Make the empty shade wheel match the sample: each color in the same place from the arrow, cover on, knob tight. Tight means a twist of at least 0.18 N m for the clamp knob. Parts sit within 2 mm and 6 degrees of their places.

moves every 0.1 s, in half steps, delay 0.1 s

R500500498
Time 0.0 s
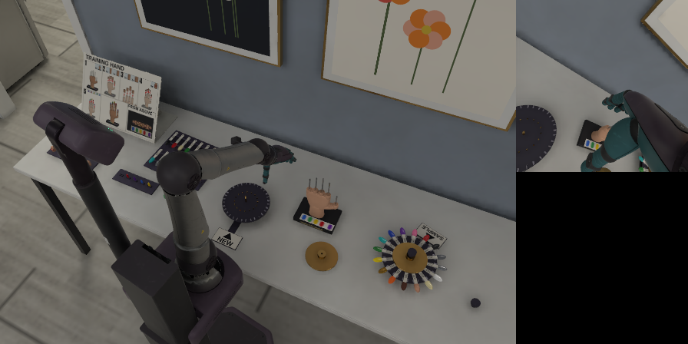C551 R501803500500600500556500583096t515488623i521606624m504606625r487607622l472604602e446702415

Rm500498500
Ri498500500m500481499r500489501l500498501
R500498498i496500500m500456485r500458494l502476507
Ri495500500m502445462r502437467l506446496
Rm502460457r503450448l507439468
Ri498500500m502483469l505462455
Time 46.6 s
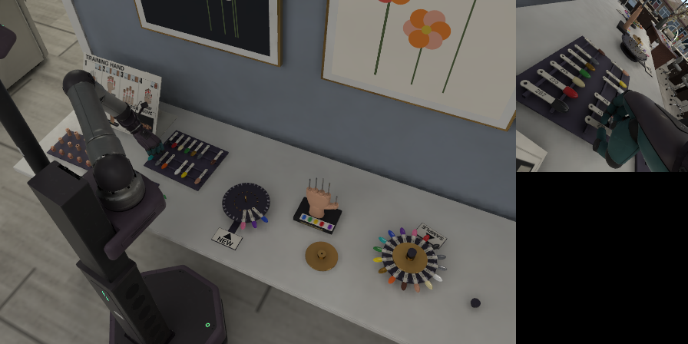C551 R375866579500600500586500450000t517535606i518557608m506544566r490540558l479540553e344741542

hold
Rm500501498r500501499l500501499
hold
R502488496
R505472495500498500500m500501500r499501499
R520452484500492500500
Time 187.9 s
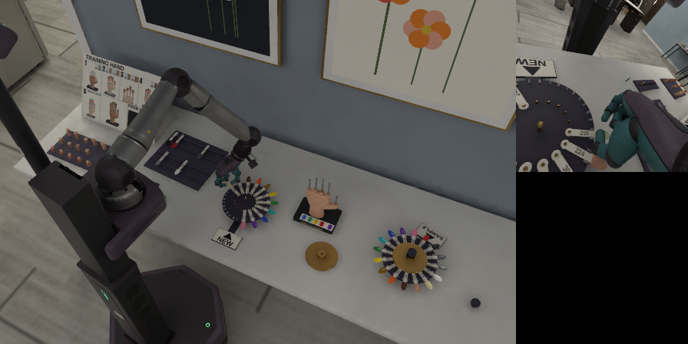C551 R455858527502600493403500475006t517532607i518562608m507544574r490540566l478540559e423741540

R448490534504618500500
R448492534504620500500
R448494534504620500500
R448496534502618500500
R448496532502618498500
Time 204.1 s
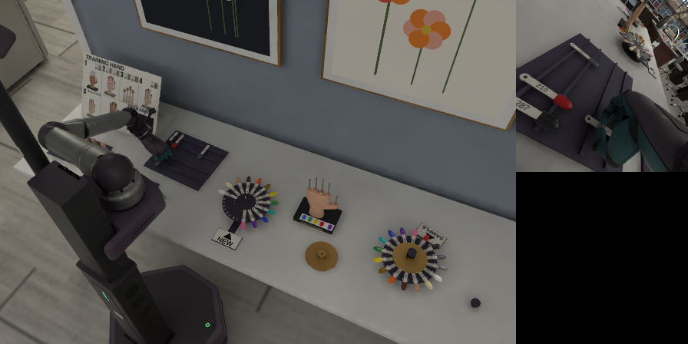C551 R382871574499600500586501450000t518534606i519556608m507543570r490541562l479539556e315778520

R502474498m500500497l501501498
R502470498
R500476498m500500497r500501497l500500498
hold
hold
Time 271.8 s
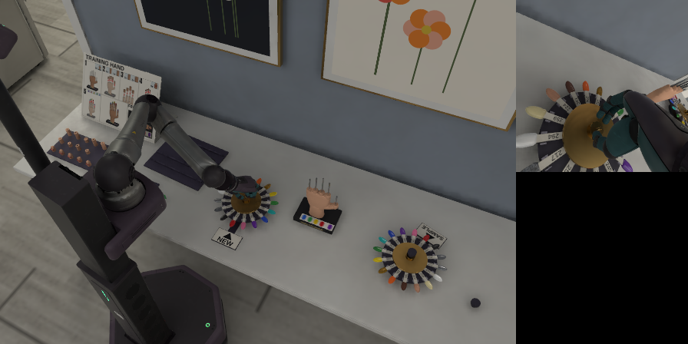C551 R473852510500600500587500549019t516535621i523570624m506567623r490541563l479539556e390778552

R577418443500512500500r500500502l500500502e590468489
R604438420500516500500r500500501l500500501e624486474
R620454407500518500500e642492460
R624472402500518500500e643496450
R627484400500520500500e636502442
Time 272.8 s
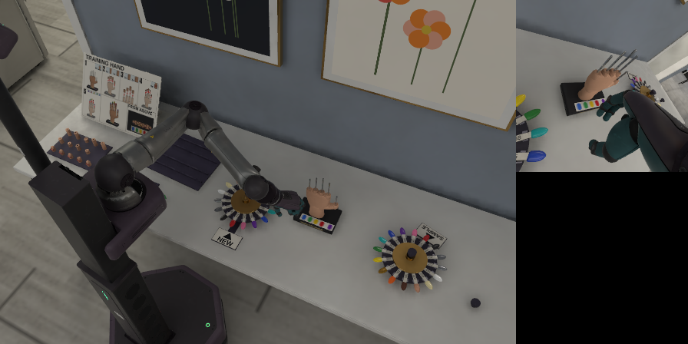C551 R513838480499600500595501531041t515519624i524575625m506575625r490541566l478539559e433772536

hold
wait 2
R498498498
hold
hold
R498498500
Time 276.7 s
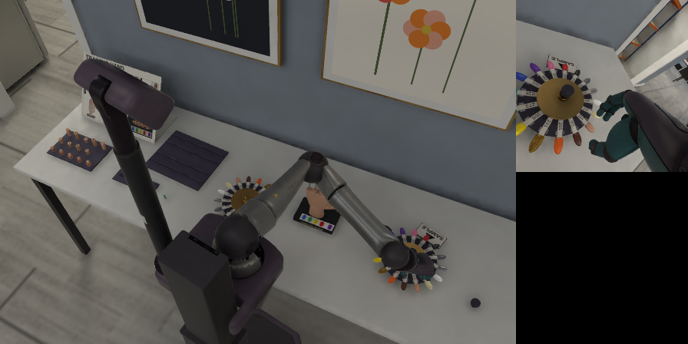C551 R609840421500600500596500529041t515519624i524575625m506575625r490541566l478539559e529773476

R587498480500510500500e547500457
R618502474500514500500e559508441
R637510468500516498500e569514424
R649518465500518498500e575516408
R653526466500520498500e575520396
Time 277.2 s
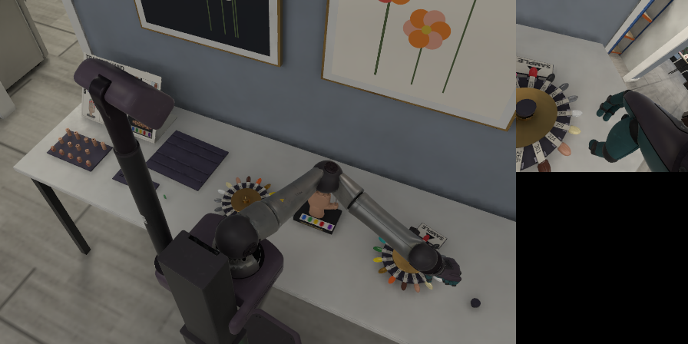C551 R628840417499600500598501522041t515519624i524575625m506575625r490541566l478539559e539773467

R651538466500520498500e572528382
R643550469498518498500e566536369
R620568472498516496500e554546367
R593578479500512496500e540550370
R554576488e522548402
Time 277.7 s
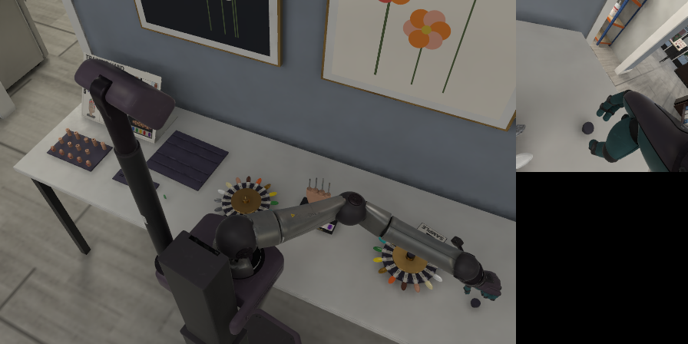C551 R660851409499600500600501508041t515519624i524575625m506575625r490541566l478539559e554779442

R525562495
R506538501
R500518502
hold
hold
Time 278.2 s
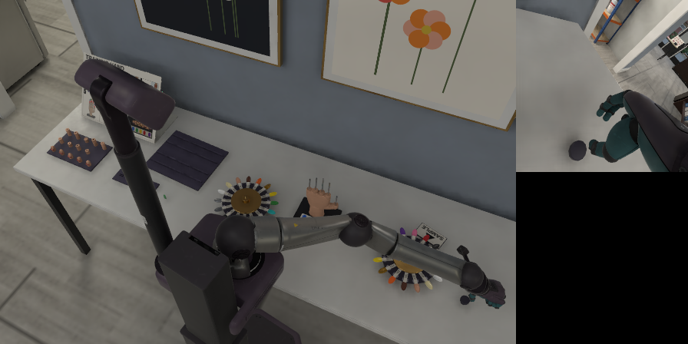C551 R666861408500600500600500506041t515519624i524575625m506575625r490541566l478539559e557786428

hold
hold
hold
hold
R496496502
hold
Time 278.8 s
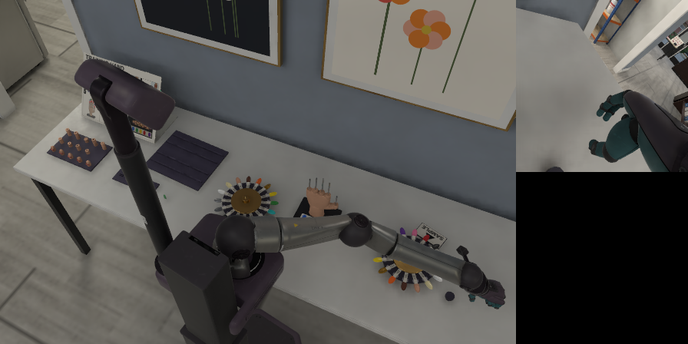C551 R666861408500600501600500506041t515519624i524575625m506575625r490541566l478539559e557786428

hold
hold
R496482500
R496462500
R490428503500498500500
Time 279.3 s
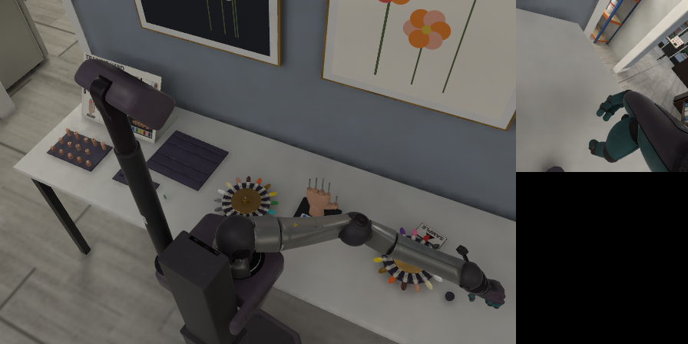C551 R665861408500600501600500506041t515519624i524575625m506575625r490541566l478539559e557786429

R479402506500494500500e495450556
R452386512500482500500e484438581
R425394519500470500500e473442591
R402450525500462500500
R396518526500460500500
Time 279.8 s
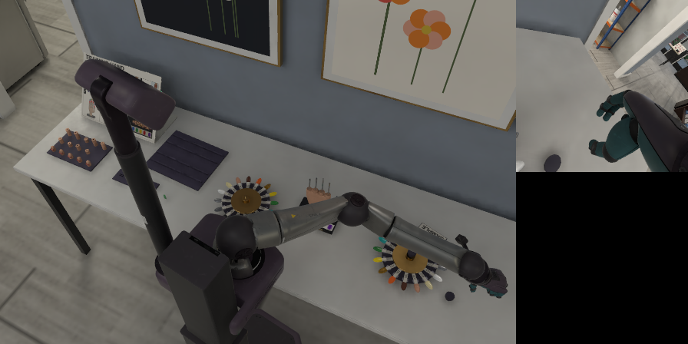C551 R660842410500600500599500514041t515519624i524575625m506575625r490541566l478539559e555776442

R415580520500468502500
R442608513500478502500e484548512
R469600504500488502500e493554493
R486578502
R494544499
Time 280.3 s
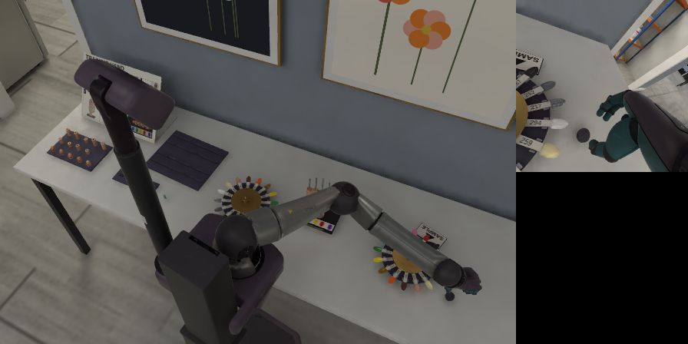C551 R644854414500600500594500534041t515519624i524575625m506575625r490541566l478539559e550779450

hold
hold
hold
hold
R498506500
R496514500
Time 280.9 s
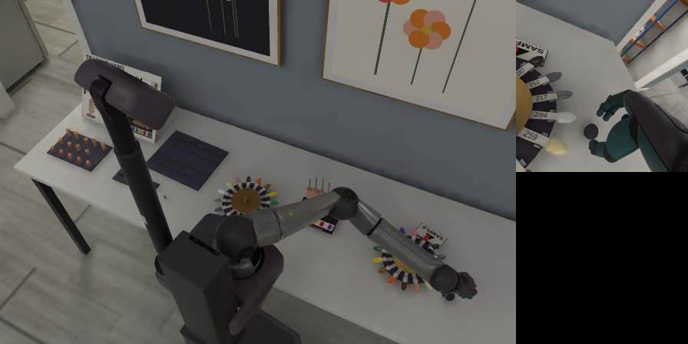C551 R644860414500600500594500534041t515519624i524575625m506575625r490541566l478539559e550783449

R496522500
R496526500
R498526500
R498524498
R498516500
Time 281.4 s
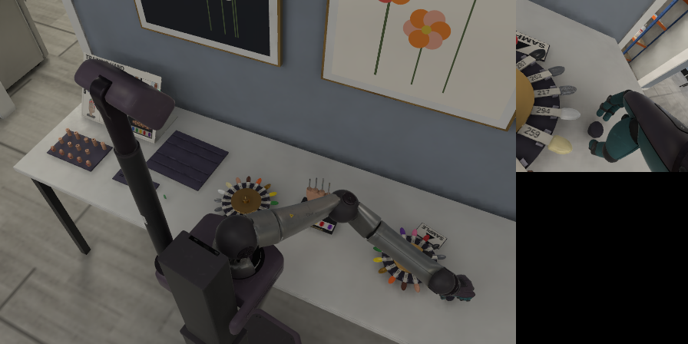C551 R644865414500600500594500534041t515519624i524575625m506575625r490541566l478539559e550785448

R498512500
hold
hold
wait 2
Rt500506500i500495500m500495500
hold
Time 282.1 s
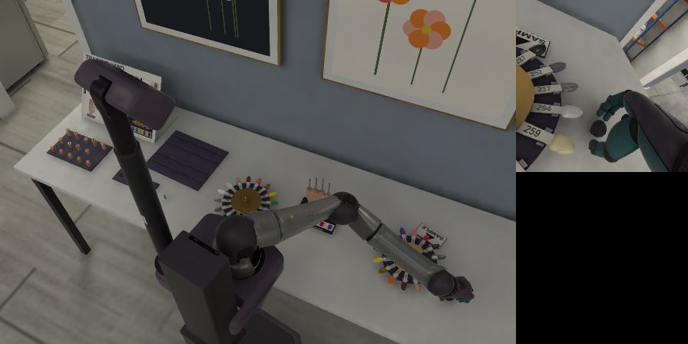C551 R644867414500600500594500534041t515519624i524575625m506575625r490541566l478539559e550786447

Ri500495500m500495500
Rt500504500i500496500m500495500
Rt500504500i500496500m500495500
Rt500504500i500496500m500495500
Rt500499500i500496500m500499500
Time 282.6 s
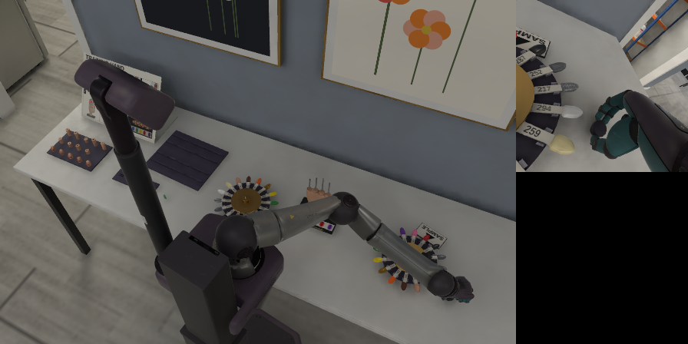C551 R644867414500600500594500534027t515526624i524568625m506567626r490541566l478539559e550786447

Rt500499500i500495500
Ri500495500
Rt500506499i499499500m500497499
R498496500t501514497i499497499m500494498r500500498l501500498
R498492500t502519495i499495498m500492497r500500497
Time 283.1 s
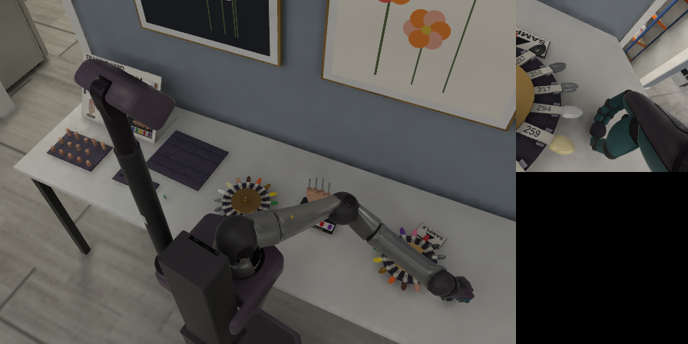C551 R644867414500600500594500534025t515525625i524563626m506566625r490541566l478539559e550786447

R498484500t502516496i499493498l501500497
R496472500t501515496i499492497m500491497r500500497e497494510
R496464500r500500497l500500498
R498460500r500500497l500500498
R498466500
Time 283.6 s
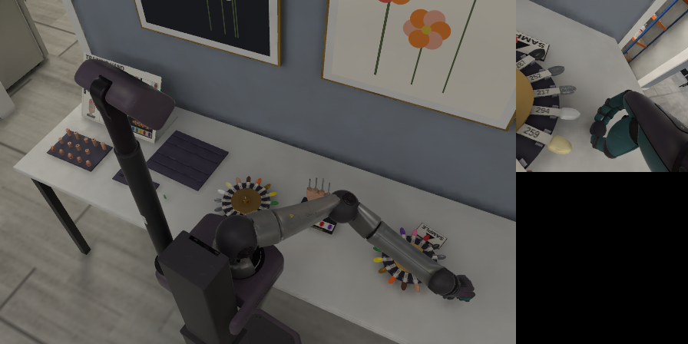C551 R644864414500600500594500534022t515527624i524564625m507565625r490540562l479539556e550785448

Ri498493498m499492497r500500497l500501498
hold
R498496500r500501497l500501498
hold
hold
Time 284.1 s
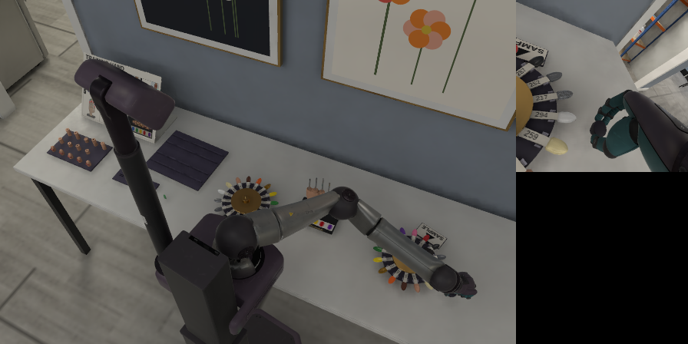C551 R644860414500600500594500534022t515527624i524564625m506565625r490540558l479540553e550782449

R496480500r499501499l500501499
R494460499500498500500
R487428505500492500500e495464522
R477400511500486500500r500502499e492456529
R459380523500474500500
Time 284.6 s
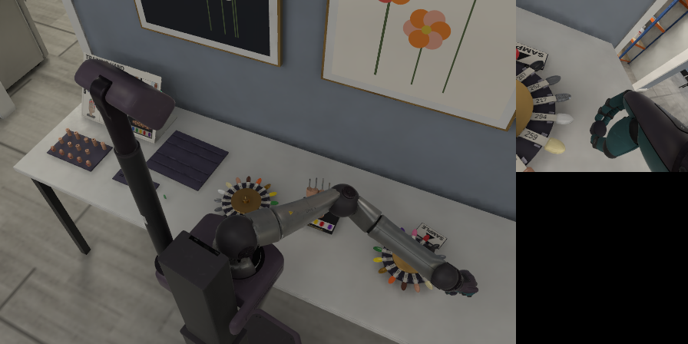C551 R643855414500600500593500536022t515527624i523564625m506565625r490542556l478542551e550779450

R440370531500462500500t500516496m500491497
R421378541500448500500t500519495i499491498e479436544
R408388547500440500500t501521494i499490497m500489496e477444542
R399404552500434500500t501522493e473454541
R395416556502432502500e473460539
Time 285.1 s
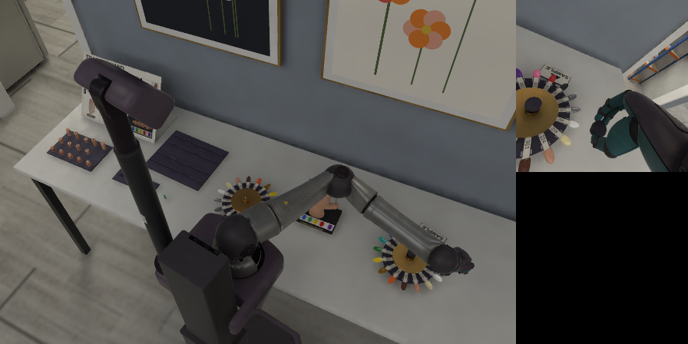C551 R631830421501600499580500560022t515528624i524564625m506565626r490543556l478542551e546767459

R390428559502428502500
R388436561502426502500e470454535
R386444561500424502500e461428538
R384450561500424502500e458404531
R382456563502424502500e453390527
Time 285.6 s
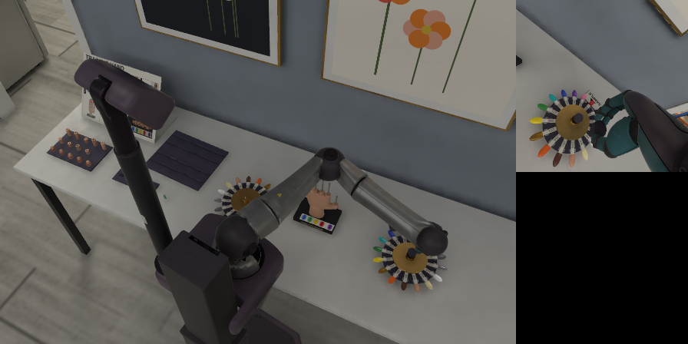C551 R610815433501600500541500591021t515528624i524563625m506565626r490543556l478542551e539757468

R382462563502422502500e445384522
R382466565502422502500e438382517
R382470565500420502500e432382510
R380474564500420502500e427382501
R380478562500420502500e422384493
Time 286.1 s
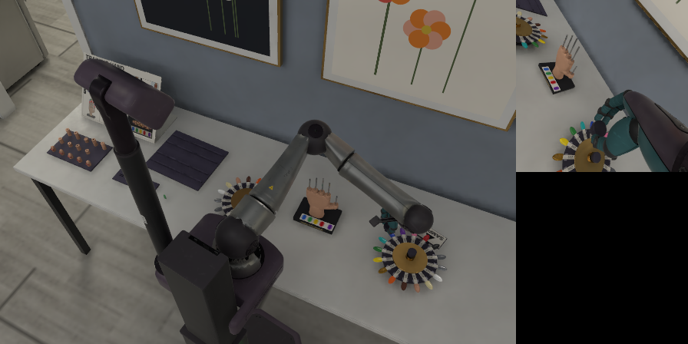C551 R588808445501600500493500600021t515528624i524563625m506565626r490543556l478542551e527734473

R380482562500420502500e421388483
R380486562500420502500e423392473
R382490565500420502500e420408476
R382492565500420500500e416434492
R382496565500420500500e418448496
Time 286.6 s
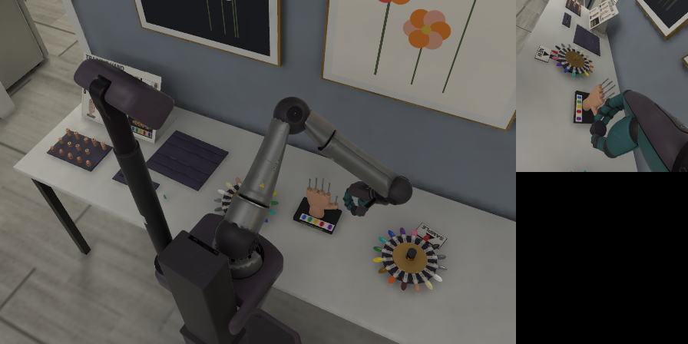C551 R561804460500600501437500577021t515528624i524563625m506565626r490543556l478542551e511711470

R382500565500420500500e418456496
R382504563500420502500e422462495
R382506561500422502500e431462486
R382510561500422502500t502519494i498491497e435468486
R382514563500422500500t502521493m499488495e448468480
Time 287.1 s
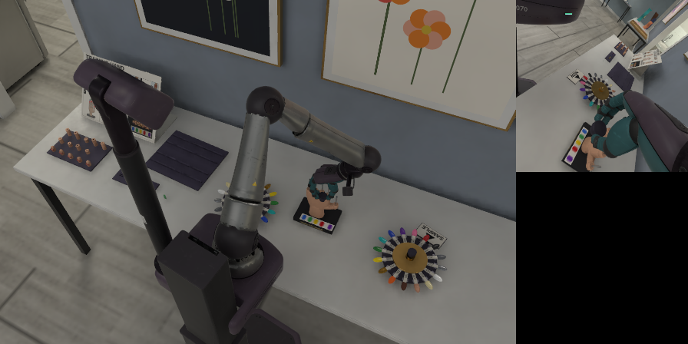C551 R537805474500600500405500530021t515528624i524563625m506565626r490543556l478542551e494702469

R384518561500422500500e462472477
R384522563500424500500t502519494m500489495e478476479
R386526561500424500500t502521494i499490497m500488495e485488490
R386532561500424500500e483500504
R386538559500424500500e488512515
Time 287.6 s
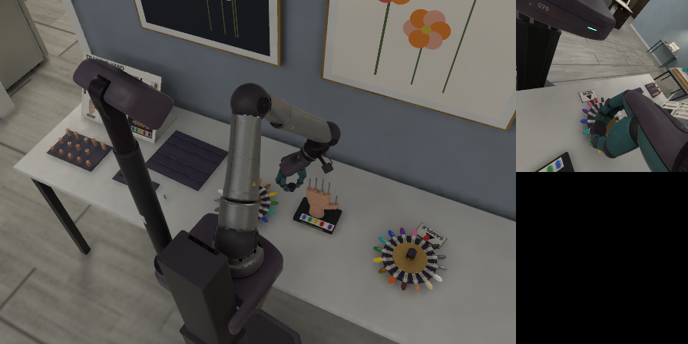C551 R513809488500600500403500475021t515528624i524563625m506565625r490543556l478542551e486696465

R386546559500426500500e497522524
R390554558502428502500e504534535
R395564556502430502500e504548549
R399580552502432502500e511564560
R406594549502438500500e504580567
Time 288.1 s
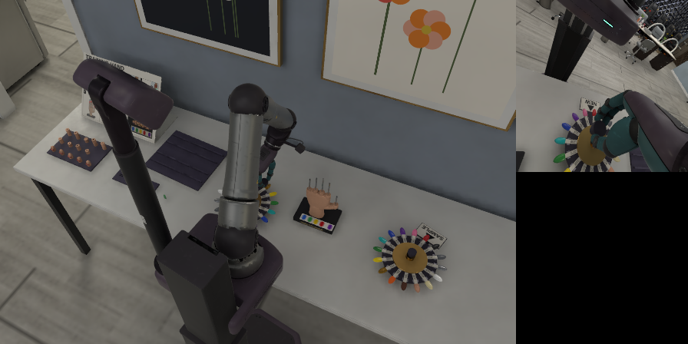C551 R490819501500600499430500429021t515528624i524563625m506565625r490543556l478542551e485701471

R425608539502452500500e510590568
R446612528502466500500e502594565
R470598513502480500500e504580551
R485576504e510562535
R496544500
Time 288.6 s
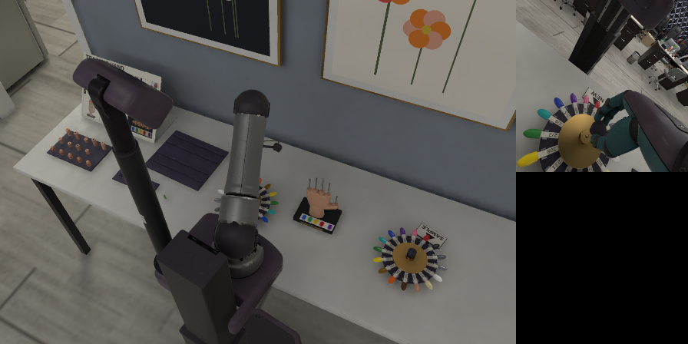C551 R475841509500600500457500410021t515528624i524563625m506565625r490543556l478542551e486718484

Rt501518495i498492498m500490496
Rt500515496i498494498m500491497
hold
hold
hold
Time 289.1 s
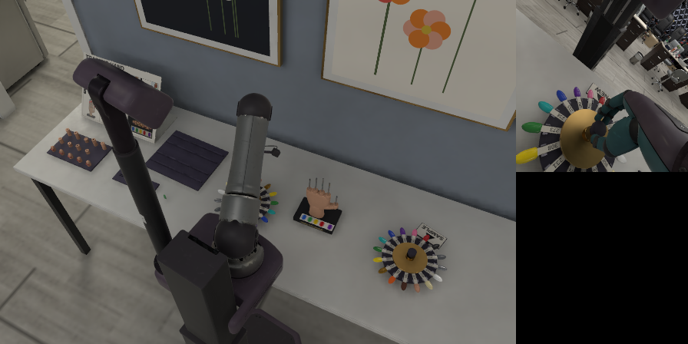C551 R474847509500600500459500409022t515527625i524564625m506565625r490543556l478542551e488723486

hold
R503498494
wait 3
R502500498
hold
hold
R494500499
